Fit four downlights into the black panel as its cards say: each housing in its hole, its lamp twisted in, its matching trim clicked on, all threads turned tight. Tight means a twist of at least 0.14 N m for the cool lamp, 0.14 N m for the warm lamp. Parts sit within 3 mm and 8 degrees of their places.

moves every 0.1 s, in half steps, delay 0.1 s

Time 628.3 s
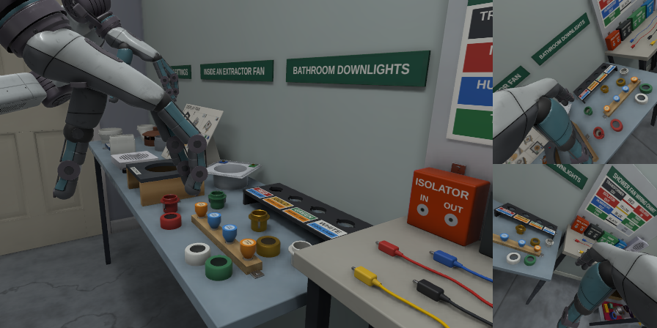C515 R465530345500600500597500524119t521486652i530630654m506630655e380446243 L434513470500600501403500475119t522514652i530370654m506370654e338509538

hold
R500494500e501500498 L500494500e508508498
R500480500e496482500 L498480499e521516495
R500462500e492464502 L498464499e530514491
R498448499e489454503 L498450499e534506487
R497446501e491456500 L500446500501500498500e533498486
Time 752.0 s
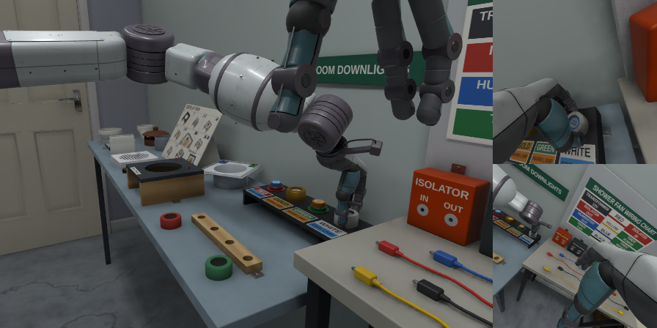C515 R521505318500600500586500551119t521486652i530630654m506630655e460458196 L559576432502600502443503418044t522478653i530413654m505414654e444488457

L498544499
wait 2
L500534500t501480496i500512497m501507498
L500526500499500502500t500500501i500501500m500501500
L500516500t500501500i500499500m500499500
L498508499
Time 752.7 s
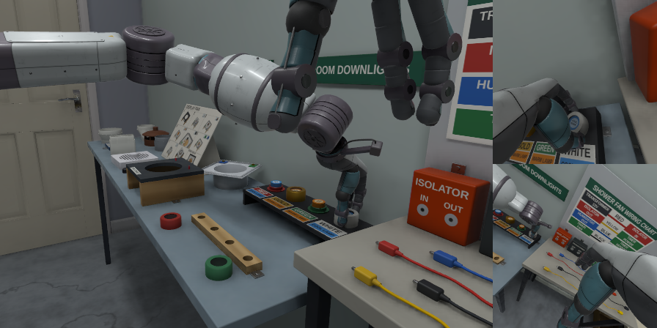C515 R522506318500600500586500551119t521486652i530630654m506630655e460458196 L559576432502600502443502418047t521480653i530412654m505414654e443489457

L499502497500500500500t500499499i500499500m500499500e501494498
L498494499t500500499i500499500m500499500e501490498
L498492499t500503500i500495500m500495500
L500488500t500506500i500490500m500488500
L500474500t500508500i500488500m501487500
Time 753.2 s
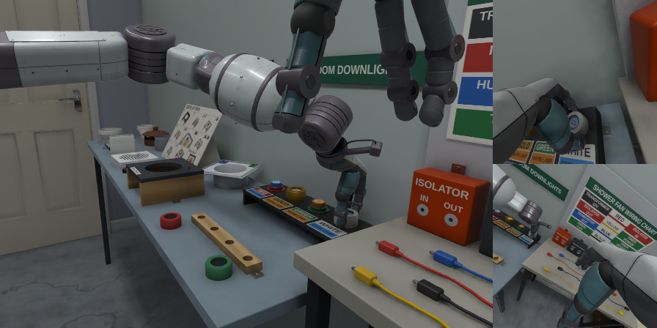C515 R522506318500600500586500551119t521486652i530630654m506630655e460458196 L558576432501600502443502418051t522482652i530409654m505411654e443488457

L497462501500498500500t500507500i500489500m501488500
L485460503500496500500t500503501
L467468507500494500500e481472519
L439484513500490500500e465472536
L415500516500488500500e458478545
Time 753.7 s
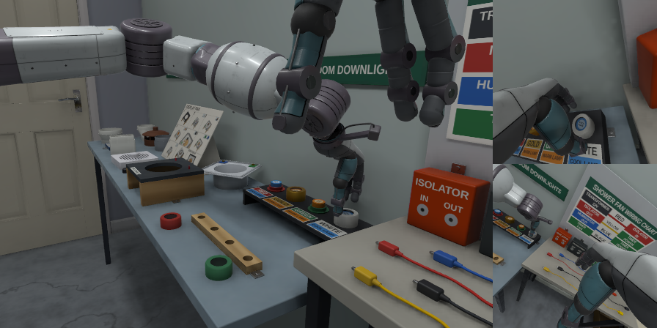C515 R522506318499600500586501551119t521486652i530630654m506630655e460458196 L555569433502600502445503416074t521490653i530395654m506395654e441483460

L397516520499486502500e448488556
L391514521499486502500e444490554
L388512522499484502500e443488551
L387514521499484502500
L388514522499484502500
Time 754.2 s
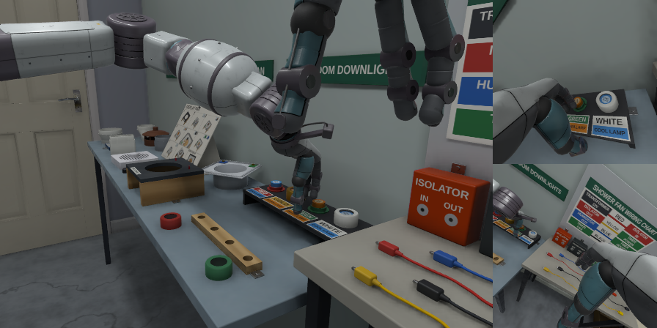C515 R522506318499600500586500551119t521486652i530630654m506630655e460458196 L531570437503600502456503410074t521489653i530395654m506395654e427479473

L388514522501484503500e442498544
L388514522500484504500e442498541
L389514520500484504500e440496540
L387516521498484504500e439502538
L388514522499484502500e434502539
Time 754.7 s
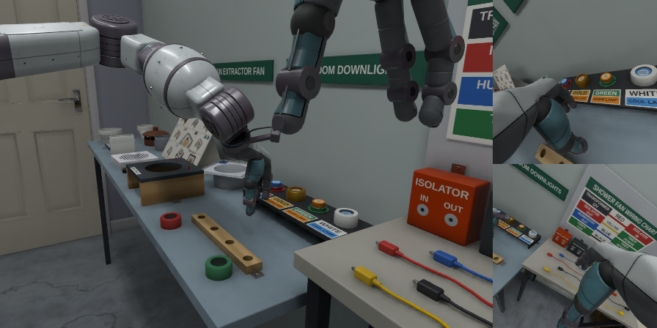C515 R522506318499600500586501551119t521486652i530630654m506630655e460458196 L503573442502600502468503405074t521489653i530395654m506395654e412478485

L387514521501484503500e436506536
L388514522501484503500e434510535
L389516520501484503500e432512534
L389514520499484502500e429510530
L389514520499486502500e426506528
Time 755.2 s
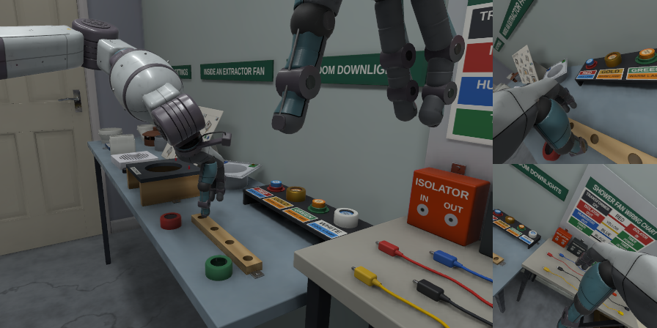C515 R522506318499600500586500551119t521486652i530630654m506630655e460458196 L475576447502600503481503402074t521489653i530395654m506395654e394480494

L397514520500486504500
L416512517501488503500
L442510512501492503500
L469504506
L490502502499498502500
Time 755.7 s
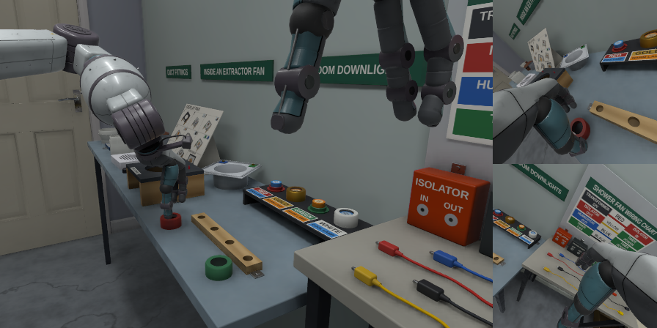C515 R522506318499600500586500551119t521486652i530630654m506630655e460458196 L452579451501600503491503400074t521489653i530395654m506395654e378483500

hold
hold
L500500500
L501506503t500495500i500504501m500503501
L502518505502500501500t500494500i500506501m500505501
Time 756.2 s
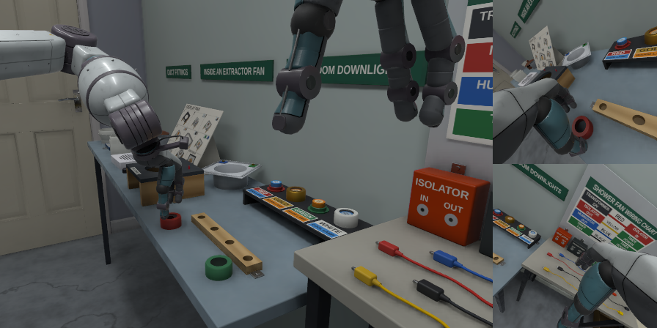C515 R522506318499600500586501551119t521486652i530630654m506630655e460457196 L451579452501600502492502400074t521489653i530395654m506395654e377483500

L503530506t500494500i500505500m500505500e514512499
L503536504t500496500i500504500m500505500e516516495
L502532501t500497500i500505500m500505500e513512498
L499524502t500497500i500505500m500505500
L499516502t500496500i500505500m500505500
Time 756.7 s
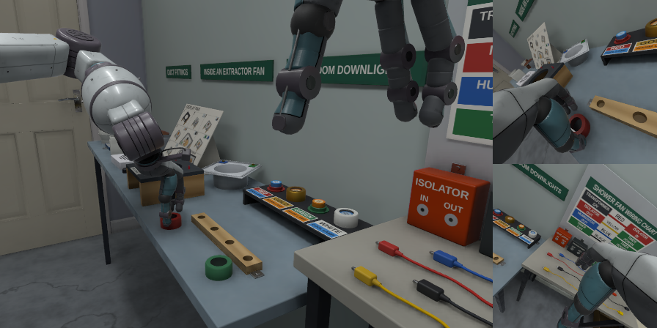C515 R522506318499600500586501551119t521486652i530630654m506630655e460458196 L452586453500600503492503400058t522482653i530404655m506403655e380486500

Lt500501500i500506500m500505500
Li500506500m500505500
Li500506500m500505500
Li500506500m500505500
Li500501500m500505500
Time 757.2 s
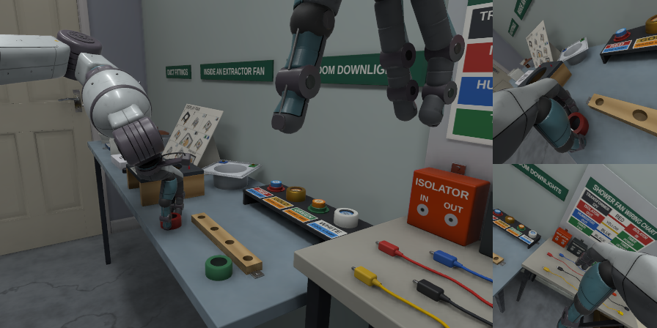C515 R522506318500600500586500551119t521486652i530630654m506630655e459458196 L451588453500600503492503400051t521482653i530411655m506410655e380487500

Lm500505500
Lm500502500
Lt501486499i500510498m500503499
Lt501473496i500518496m500507497
Lt502464492i500523494m500511496
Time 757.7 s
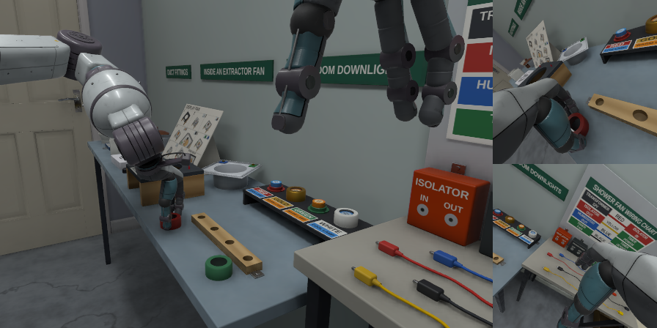C515 R522506318499600500586500551119t521486652i530630654m506630655e459458196 L451588453500600503492503400048t522482653i530413655m506414655e380487500

hold
Lt503465492i499524493m501513496
L500496500
L502480501
L509460505
L528456515
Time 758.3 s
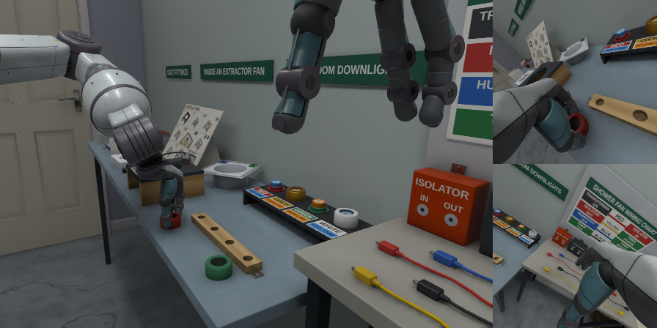C515 R522506318499600500586501551119t521486652i530630654m506630655e459458196 L451587453500600503492503400044t521480653i531415655m506415655e380486500

L549462526e507474495
L574472540499502502500e517476493
L594474550500504500500e526474489
L600478555500504500500e528484490
L600478555500504500500e531488489
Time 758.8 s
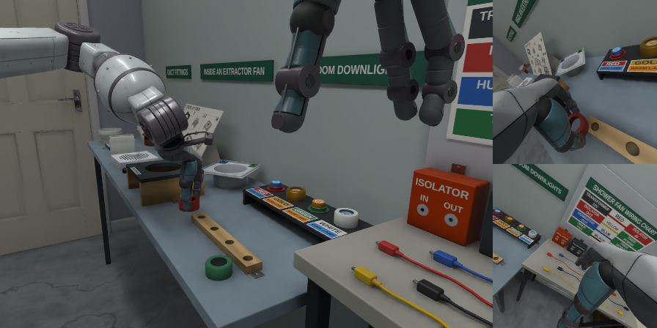C515 R522506318500600500586500551119t521486652i530630654m506630655e460457196 L465577460500600503491503400044t521480654i531415655m506415655e382480499

L600472555498504499500e534490487
L601476554499504497500e541488483
L602476555501504498500e543492482
L601480554501504498500e546500482
L601476556501504498500e547498480
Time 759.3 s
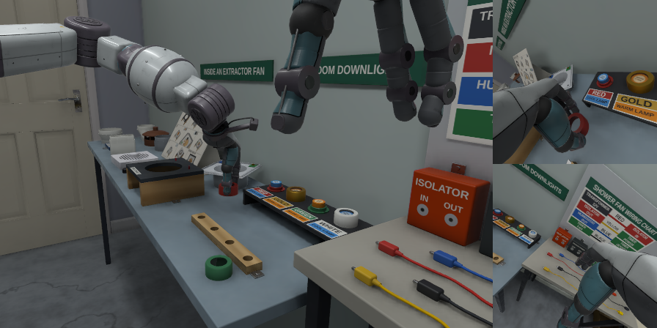C515 R522506318499600500586501551119t521486652i530630654m506630655e460458196 L490572474499600501488501401044t521480654i531415655m506415655e392478495

L601480556499504497500e551500477
L600486555499504497500e554504475
L593494552501504498500e554514475
L577498543e546514477
L556500530501502498500e534512482
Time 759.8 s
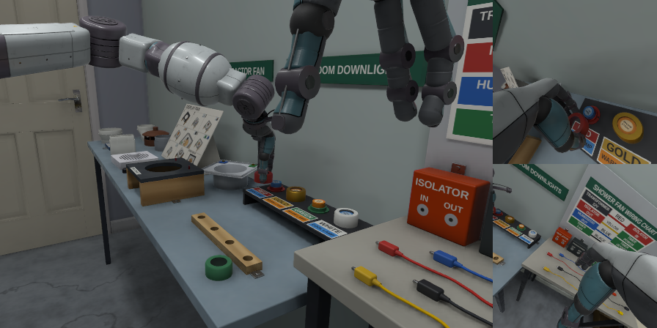C515 R522506318500600500586501551119t521486652i530630654m506630655e460457196 L517567489499600501484500401044t521480654i531415655m506415655e407479487

L528502515e519506490
L511498506
hold
hold
L498502499501500498500
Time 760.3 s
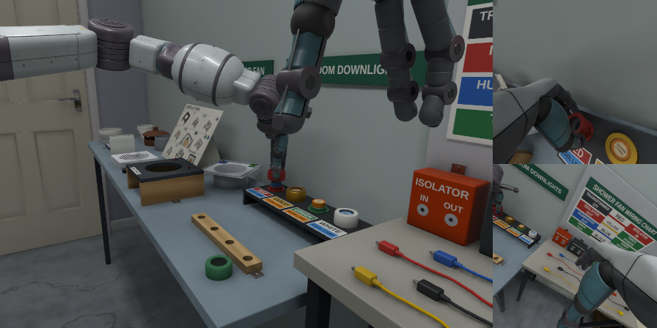C515 R522506318500600500586500551119t521486652i530630654m506630655e460458196 L523568492499600501484501401044t521480654i531415655m506415655e410480486

hold
L500500500
L500504500t504461490i498525492
L499514502502500501500t504460489m500513495
L499526502
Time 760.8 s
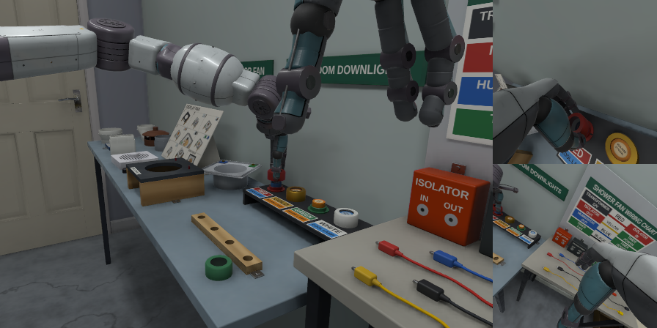C515 R522506318499600500586500551119t521486652i530630654m506630655e460458196 L523568492500600501484501401044t522480654i530415655m506415655e410480486

L501528503i500526491
L502530501
L500528500e503510499
L500528500e506506497
L500526500
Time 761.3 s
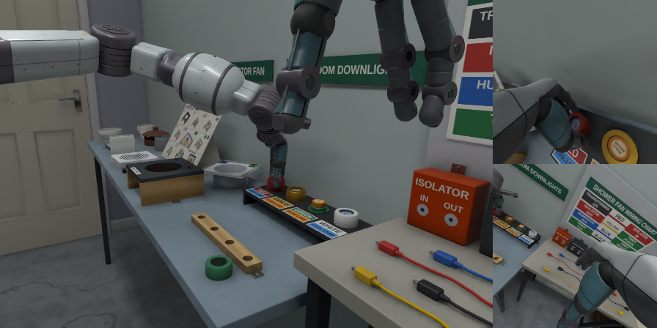C515 R522506318499600500586501551119t521486652i530630654m506630655e460458196 L523575493499600502484502401044t522480653i530415655m505416654e411484486

L500534500
L500544500
L499546502
hold
hold
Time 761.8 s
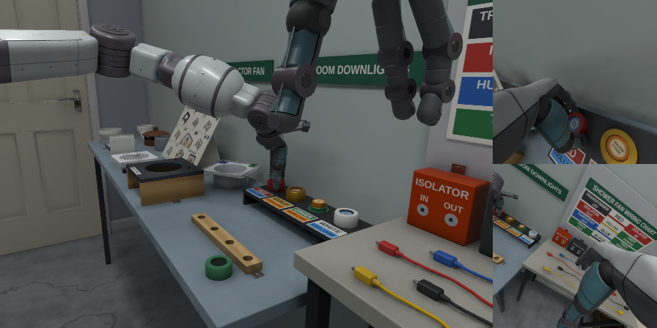C515 R521505318500600500586500551119t521486652i530630654m506630655e460458196 L523576493501600502484502401044t522480653i530416654m505416654e412485486

hold
L500536500t501479497i500513497m501506499
L500526500t500499500i500500501m500501500
L500518500500500500500t500501500i500499500m500499500
L500510500
L500502500t501500500i500500499m500499500
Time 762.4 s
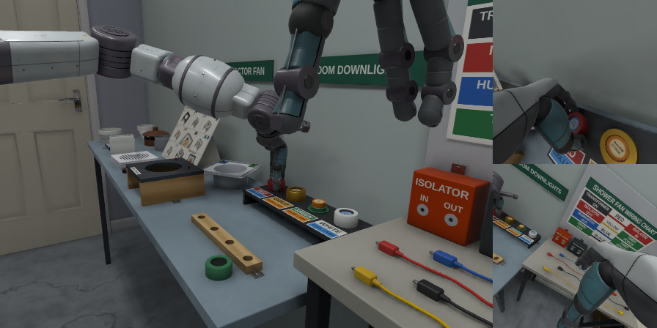C515 R522506318500600500586500551119t521486652i530630654m506630655e460458196 L523577493501600502484502401048t522483653i530414655m505415653e411485486

L500494500t501500500i500499500m500499500
L498492499t500503500i500495500m500495500
L500488500t499505500i499488500m500487500
Re499500502 L500476500500502500500t499506500i499486500m501486501e496482500
L499466497500504500500t499507500i500488500m501487501e492476502
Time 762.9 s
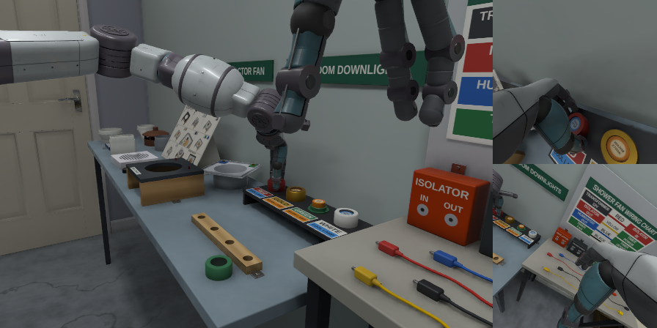C515 R522506318500600500586500551119t521486652i530630654m506630655e459458196 L523574493501600502484502401065t522488653i530402654m505402654e410484486

L494460490500514500500t500504500i500493500e480472508
L491464479500524500500t500501500
L485478465500534500500t500498500
L481494451500538500500
L477504445500538500500
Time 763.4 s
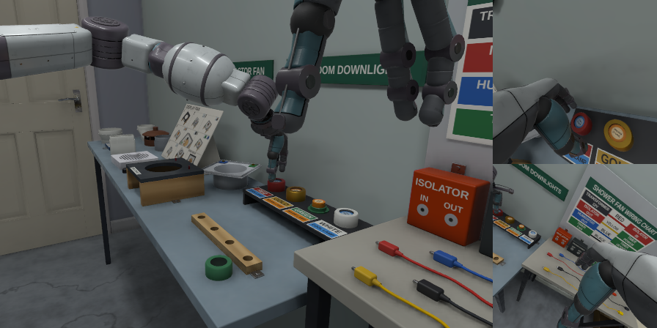C515 R522506318499600500586500551119t521486652i530630654m506630655e459458196 L520567486501600502463503407074t521490653i530395654m506395655e403479490

L478506443500538500500e467490514
L478506443500538500500
L477504445500540500500
L477506445499540502500
L479508446497538501500
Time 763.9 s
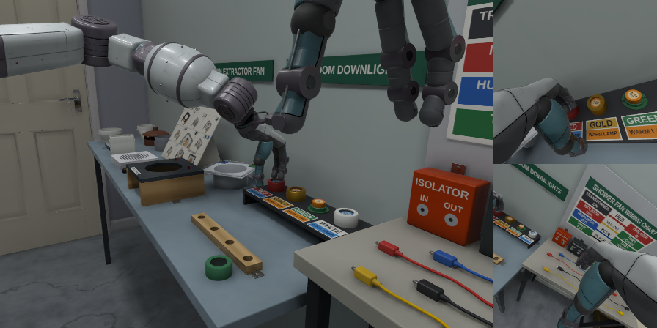C515 R522506318499600500586500551119t521486652i530630654m506630655e459458196 L515569472502600503434503425073t521489653i530395654m506395655e395478493

L480510444498538499500e474500511
L477510445500538500500e471498512
L477506445500540500500e475496509
L478508443499538502500
L479506446497538501500
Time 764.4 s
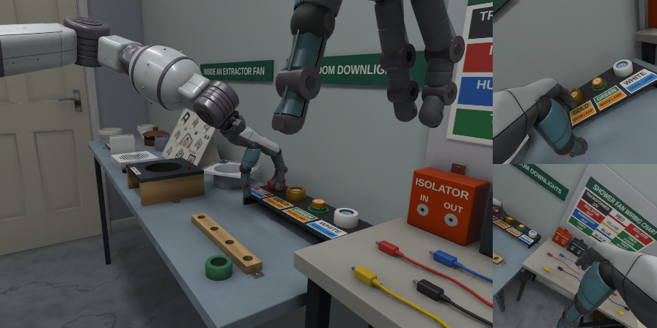C515 R522506318500600500586500551119t521486652i530630654m506630655e459457196 L509570458502600503413503452073t521489653i530395654m506395655e389477496

L477510445497538501500
L477508445498540499500e484500505
L479508446500540500500e486496504
L479508446500538500500e489494503
L478508443499538502500
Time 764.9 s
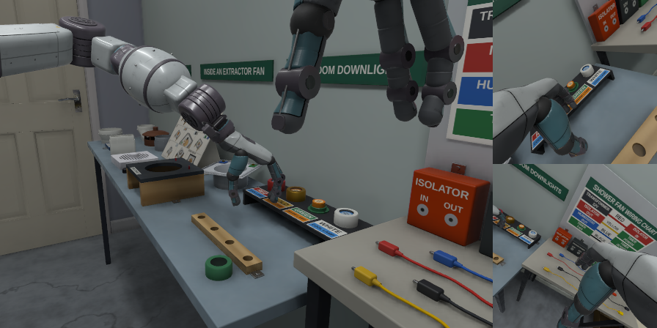C515 R522506318499600500586501551119t521486652i530630654m506630655e459458196 L504573444503600502401503484073t521489653i530395654m506395655e386478497

L480506444497538501500
L479510446499540502500
L479510446500538500500e504490497
L477508445500538500500e507486495
L477508445498538499500e511484492
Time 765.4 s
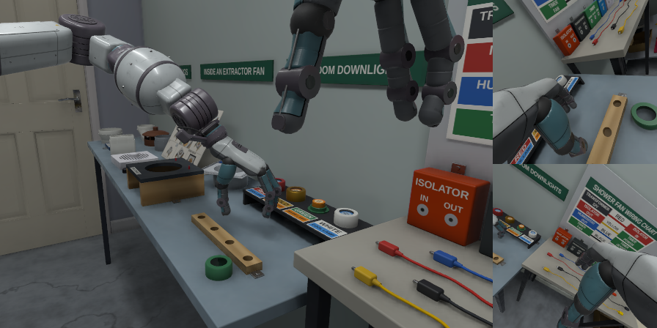C515 R522506318500600500586500551119t521486652i530630654m506630655e459457196 L499575430503600502402503518073t521489653i530395654m506395655e386476496

L477508445499540502500e514482491
L480508444499540502500e514494494
L480508444499538502500e516508495
L480508444498538499500e516504495
L477508445500538500500e524496490
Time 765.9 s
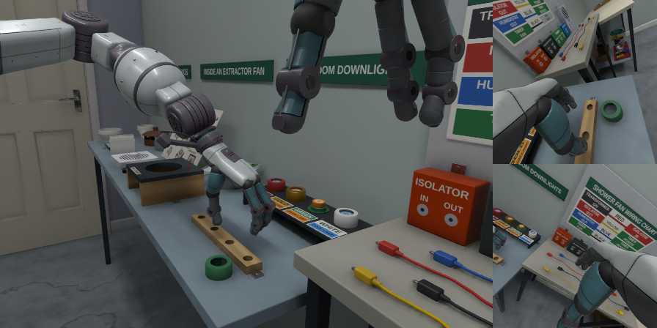C515 R522506318499600500586500551119t521486652i530630654m506630655e459458196 L494576417503600501412502547073t521489653i530395654m506395655e389474495

L478508443499538502500e531486485
L478510443499538502500
L480508444499538502500
L481508447499536502500
L483506459499530502500
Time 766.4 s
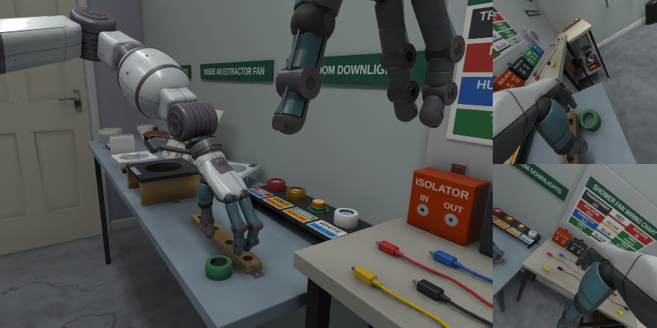C515 R522506318499600500586501551119t521486652i530630654m506630655e459457196 L488579401502600500434502575073t521489653i530395654m506395655e397474492

L488504471500522500500e513514498
L494502486500512500500e508506498
hold
hold
hold
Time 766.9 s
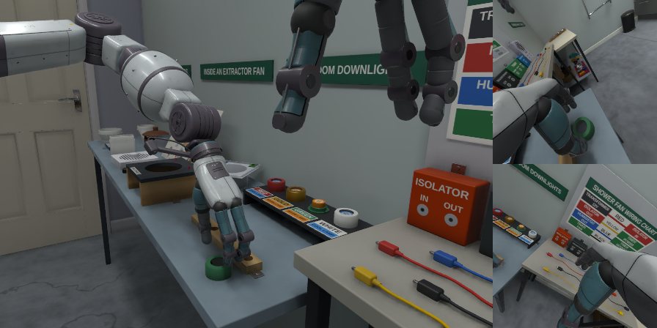C515 R522506318500600500586500551119t521486652i530630654m506630655e459458196 L487579397502600500443501582073t521489653i530395654m506395655e399476491

hold
L500514500t500495500i500504500m500504500
L498526499t500494500i500505500m500505500
L496536498i500505500m500505500
L498536499498498499500t500496500i500505500m500505500
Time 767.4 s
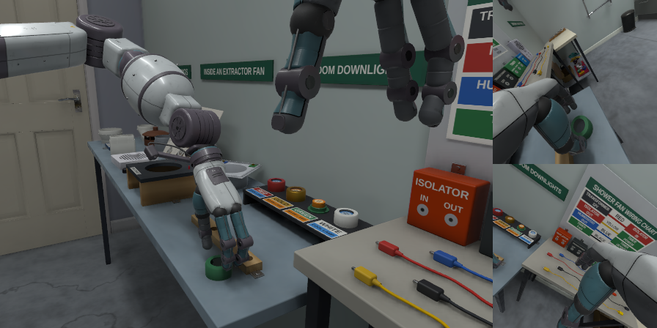C515 R522506318500600500586500551119t521486652i530630654m506630655e459458196 L486583397502600500442502582064t522484653i530400654m506400655e400479491

L500530500t500496500i500505500m500505500e508510498
L500520500t500496500i500505500m500505500
L500510500t500496500i500505500m500505500
Lt500496500i500504500m500505500
Lt500501500i500505500m500505500
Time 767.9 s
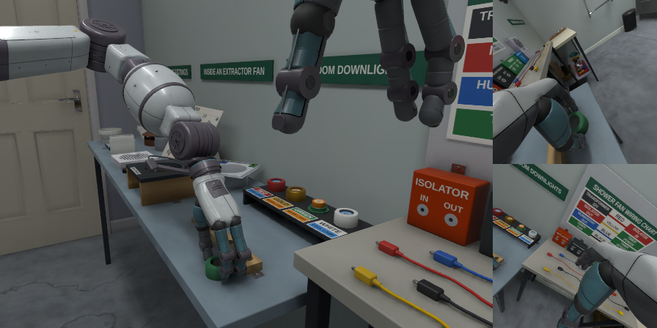C515 R522506318500600500586501551119t521486652i530630654m506630655e459458196 L486588397502600499442502581052t522480653i529407654m506407655e402481491

Li500504500m500505500
Lt500495500i500502500m500502500
Lt501480497i500508498m500504498
Lt502469493i500516496m500507497
Lt503467492i500519495m500510496
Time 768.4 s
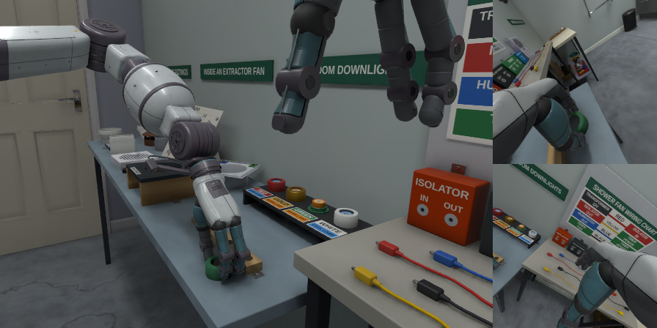C515 R522506318499600500586501551119t521486652i530630654m506630655e459458196 L486588397503600499442502581046t521476653i530410654m506410654e402481491

Lt503467492i500521495m500513497
Li499522495
hold
Lm501512496
hold
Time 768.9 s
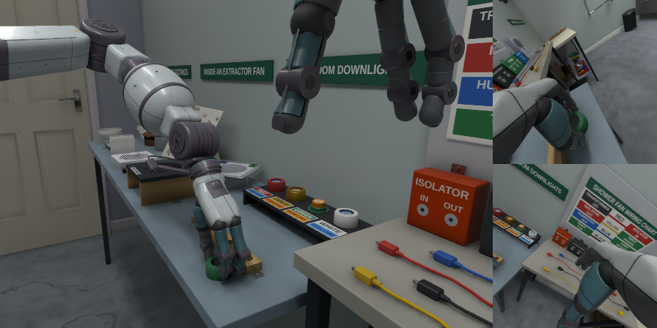C515 R522506318500600500586500551119t521486652i530630654m506630655e459458196 L486588397503600499442502581045t521476653i529411654m505411655e402481491

L500490500
L499472502
L503460511
L509460525500496500500
L522468544500490500500e478486507
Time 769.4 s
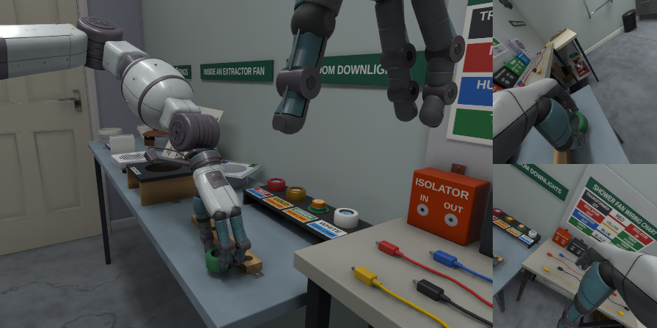C515 R522506318499600500586500551119t521486652i530630654m506630655e459458196 L487583398503600499442502581045t521477653i529411654m506411654e400479492

L538476561502484501500e480492508
L554480572501480503500e486494506
L568480577500478500500e495498502
L574482574500478500500e506498497
L578478571500478500500e513494493
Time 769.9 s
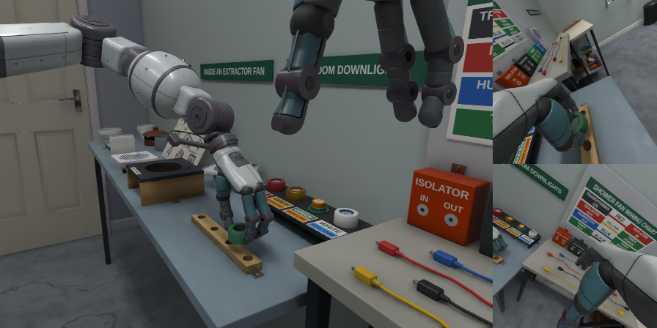C515 R522506318499600500586501551119t521486652i530630654m506630655e459458196 L498577415502600499430502571045t521477653i529411654m506411654e395478493

L580478567502476501500
L581478566503476499500
L583478565503476499500e528496486
L584478563501478498500e532494483
L584480563500478500500e539490478
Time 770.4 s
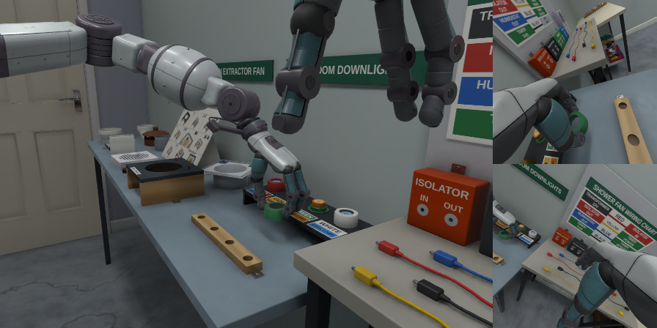C515 R522506318500600500586501551119t521486652i530630654m506630655e459458196 L519571432501600500417501556045t521477653i529411654m506411654e400477491

L585480561503476499500e543492475
L583488560503476499500e545500474
L584494556503478499500e546506473
L573494550501482498500e543508475
L556500539501486498500e534508479
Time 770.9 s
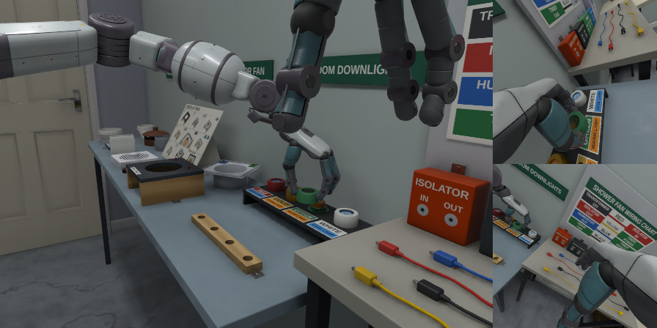C515 R522506318499600500586501550119t521486652i530630654m506630655e459458197 L541568448500600500407500538045t521477653i529411654m506411654e413479484

L537498524501490498500e521504486
hold
hold
hold
hold
